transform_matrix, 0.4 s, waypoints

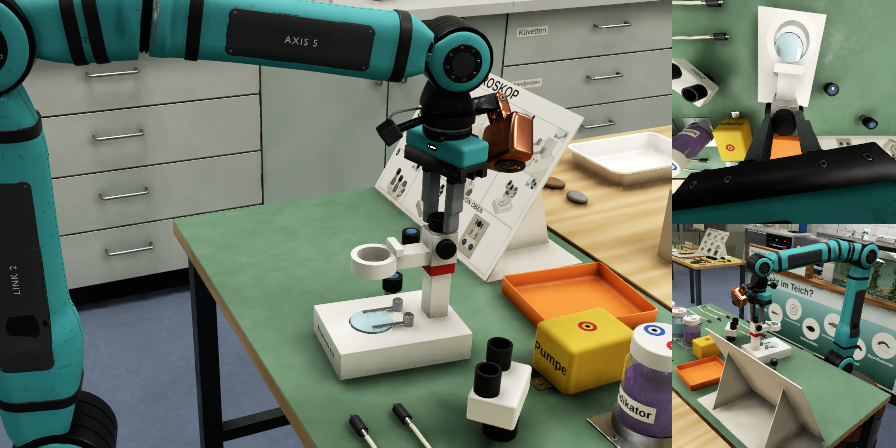R 482 -322 194, 0 0 -100, 19 98 0, 30. Camera -392 -940 685, 66 61 -43, 69 -73 1
matrix: -0.982 0.187 -0.001 0.482 0.187 0.982 -0.002 -0.322 0.001 -0.002 -1.000 0.194; gripper: 0.030

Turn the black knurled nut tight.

matrix: -0.314 0.950 -0.004 0.483 0.950 0.314 0.001 -0.322 0.002 -0.003 -1.000 0.193; gripper: 0.000
